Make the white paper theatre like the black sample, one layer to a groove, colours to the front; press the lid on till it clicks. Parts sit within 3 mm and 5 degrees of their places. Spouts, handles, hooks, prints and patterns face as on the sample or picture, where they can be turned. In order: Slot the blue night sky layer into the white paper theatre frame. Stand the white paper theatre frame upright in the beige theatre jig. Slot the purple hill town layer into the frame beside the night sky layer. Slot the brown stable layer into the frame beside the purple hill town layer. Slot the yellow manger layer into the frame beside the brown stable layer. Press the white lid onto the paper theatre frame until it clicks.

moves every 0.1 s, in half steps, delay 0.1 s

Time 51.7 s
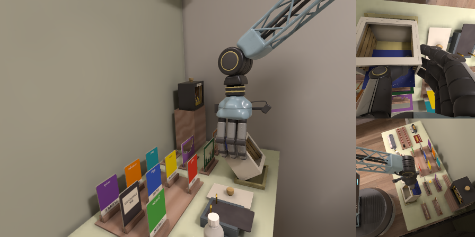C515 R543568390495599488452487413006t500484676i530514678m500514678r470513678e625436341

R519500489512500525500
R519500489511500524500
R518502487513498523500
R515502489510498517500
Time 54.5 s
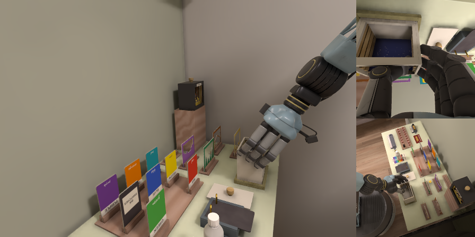C515 R554569384446583515459490409006t500484676i530514678m500514678r470514679e648428317

R502502499
Rt500499500i500501500m500501500r500502500
Rt500499500i500501500m500502500
Rt500495500i500505500m500505500r500505500
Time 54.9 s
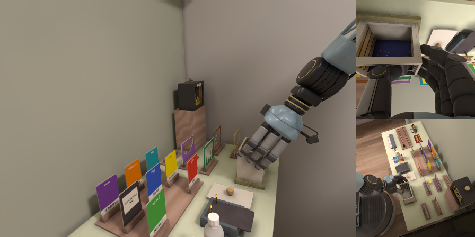C515 R555569384446583515459490410009t500483676i530516678m500515678r470515679e648428317

Rt500492500i500507500m500507500r500507500
Rm500505500
Rt500496500i500503500
hold
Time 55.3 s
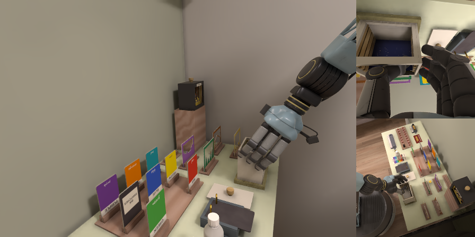C515 R555569384446583515459490410021t500477676i530522678m500521678r470521679e648428318

R497492499496500497500r500500499
R497480499495500491500
R498472501493500488500
R499468503494500485500
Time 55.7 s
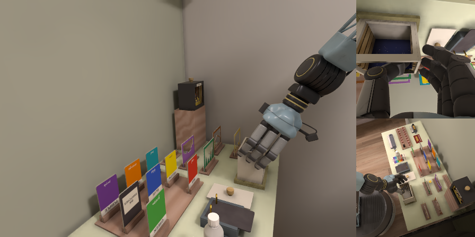C515 R554568383448585513459489410023t500475676i530522678m500522678r470522678e648428317

R497462504490500483500
R496454505487500477500
R493450508484500472500
R480452518484502468500
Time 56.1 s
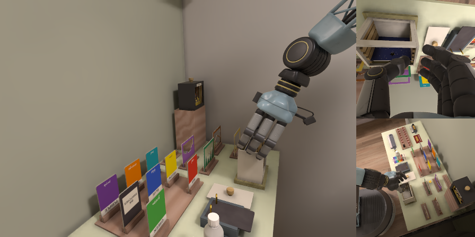C515 R554560384459591507457488410023t500475676i530522678m500522678r470522678e649428315

R473460525483510470500
R473478525487522482500
R475492521492532493500
R472500520495538498500
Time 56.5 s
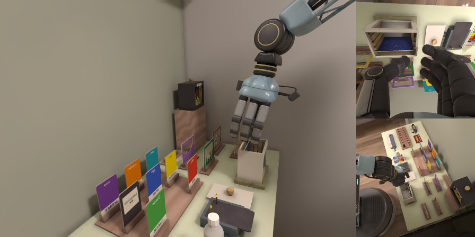C515 R550552388477597499448487415023t500475676i530522678m500522678r470522678e643429323

R466506526495540498500
R462508531496538497500
R461508533496538497500t500504500i500497500m500497500r500498500
R460508534497538499500t500503499i500499500m500499500r500499500
